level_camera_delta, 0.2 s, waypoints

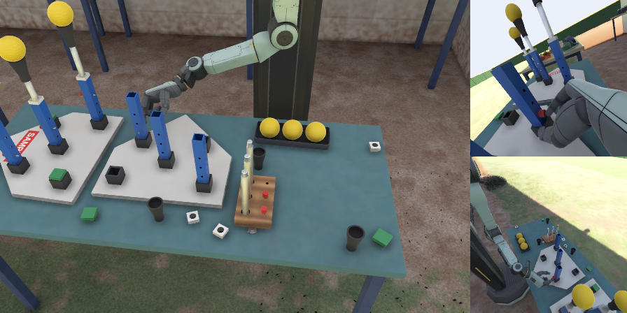R -332 899 1098, -17 49 -85, -98 0 20, 15, tips 20 32 149, 20 80 150, 8 52 90, -14 48 80. Base. Camera 991, -2 71 71, 100 3 0

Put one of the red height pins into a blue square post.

R500500500500500500501t500500500i500499500m500500500r500500500
